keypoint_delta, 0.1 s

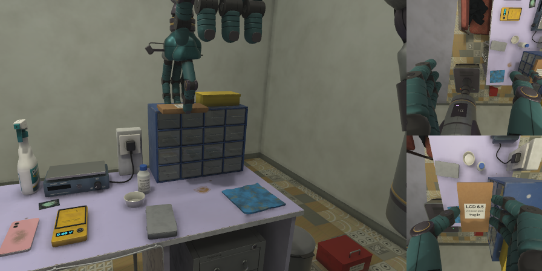R -68 164 944, 1 100 -1, -37 1 93, 85, tips 0 -56 232, 37 58 234, 0 58 234, -37 58 235. L -5 -43 522, 0 100 0, -37 0 93, 202, tips 0 120 232, 37 -117 234, 0 -117 234, -37 -117 234. Camera 1257, 1 29 96, 100 -3 0

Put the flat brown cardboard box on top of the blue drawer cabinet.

R485474546496501515507500487t500511498i500494499m500493499r500493499 L500500500500500500500500500
